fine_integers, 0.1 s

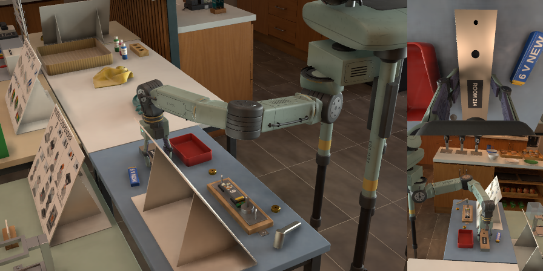R 737 -154 823, 0 0 -100, 99 17 0, 59. Base. Camera 951 1171 1621, -24 -85 -47, -95 29 -4
73727,-15406,82279,-20232,-24006,-39,5884,0,0,0

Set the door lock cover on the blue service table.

73729,-15411,82214,-20243,-24003,-54,7256,0,2,0
